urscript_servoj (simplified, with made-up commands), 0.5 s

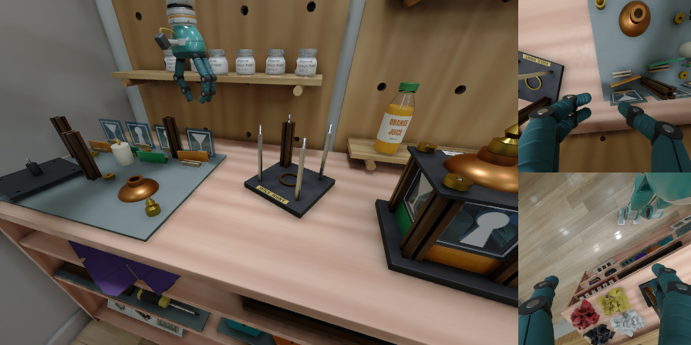R joints 110 108 -74 133 122 -98 -39, 269 -326 386, 0 0 -100, 0 100 0, 126, tips 0 -75 146, 12 74 147, -12 74 147. L joints 93 94 -101 77 -67 74 104, 435 559 222, 1 -5 -100, -30 95 -5, 37, tips 0 28 145, 12 -27 147, -12 -26 147. Torso joints 480. Base. Head 45 32. Camera 171 63 317, 60 60 -53, 71 -71 0
right: servoj([1.9267, 1.8890, -1.2829, 2.3204, 2.1220, -1.7023, -0.6831])
right: rq_move(0)
right: set_thumb([0.000, -0.075, 0.146])
right: set_index([0.012, 0.074, 0.147])
right: set_middle([-0.012, 0.074, 0.147])
left: servoj([1.6204, 1.6410, -1.7556, 1.3435, -1.1727, 1.2892, 1.8193])
left: rq_move(180)
left: set_thumb([0.000, 0.028, 0.145])
left: set_index([0.012, -0.027, 0.147])
left: set_middle([-0.012, -0.026, 0.147])
set_torso([0.480])
set_base([0.000, 0.000, 0.0000])
set_head([0.7848, 0.5586])

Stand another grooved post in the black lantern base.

left: servoj([1.4739, 1.6222, -1.8365, 1.0013, -0.9858, 1.2368, 1.5388])
left: set_index([0.012, -0.027, 0.146])
left: set_middle([-0.012, -0.027, 0.146])
set_base([0.000, 0.000, 0.0001])
set_head([0.7827, 0.5592])
